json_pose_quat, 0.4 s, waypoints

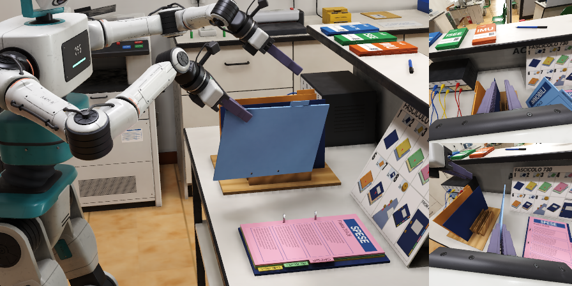R 569 -17 274, 57 52 -64, 48 -84 -26, 4. L 686 245 330, 71 24 -66, 31 -95 -1, 24. Base. Camera 745 -1694 786, -14 93 -33, 99 14 -4
{"right": {"position": [0.569, -0.017, 0.274], "rotation": [0.219, -0.886, -0.179, -0.367], "gripper": 0.004}, "left": {"position": [0.686, 0.245, 0.330], "rotation": [0.070, -0.899, -0.142, -0.409], "gripper": 0.024}, "base": [0.000, 0.000, 0.000]}

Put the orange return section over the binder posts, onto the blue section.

{"right": {"position": [0.620, -0.112, 0.209], "rotation": [0.386, -0.861, -0.037, -0.328], "gripper": 0.000}, "left": {"position": [0.658, 0.346, 0.272], "rotation": [-0.011, -0.919, 0.028, -0.393]}}
